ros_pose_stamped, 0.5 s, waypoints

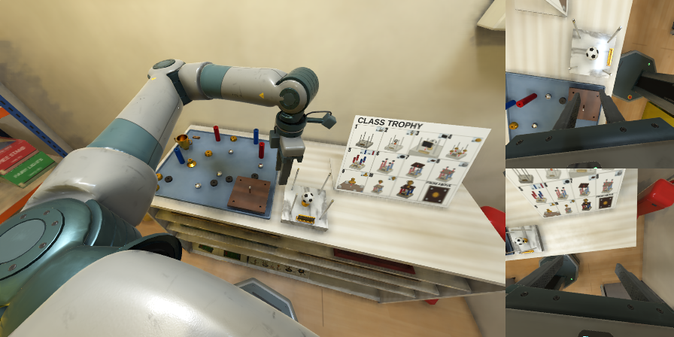R 527 -372 355, 0 0 -100, 0 -100 0, 128. L 462 113 188, 0 -1 -100, -85 -53 0, 47. Head 28 49. Camera 125 36 598, 58 31 -75, 47 -88 0
right_pose: {position: {x: 0.5271, y: -0.3719, z: 0.3555}, orientation: {x: -1.000, y: 0.000, z: 0.001, w: 0.000}}
right_gripper: {position: 0.1280}
left_pose: {position: {x: 0.4618, y: 0.1134, z: 0.1884}, orientation: {x: 0.874, y: -0.486, z: 0.002, w: 0.004}}
left_gripper: {position: 0.0466}
head: {pan: 0.485, tilt: 0.850}

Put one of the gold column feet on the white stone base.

right_pose: {position: {x: 0.5270, y: -0.3718, z: 0.3553}, orientation: {x: -1.000, y: 0.000, z: 0.001, w: 0.000}}
left_pose: {position: {x: 0.5131, y: 0.3221, z: 0.1310}, orientation: {x: 0.967, y: -0.255, z: 0.000, w: 0.003}}
left_gripper: {position: 0.0518}
